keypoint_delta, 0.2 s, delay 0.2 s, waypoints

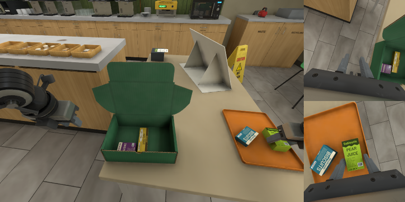R 478 427 276, 6 94 34, 99 0 -17, 55. L -267 336 286, 2 93 38, 100 0 -3, 32. Base. Head 0 40. Camera 1240, 0 64 77, 100 0 0

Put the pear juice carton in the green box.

R500503501509500498493500500 L499500500501499501501499502 B500500500
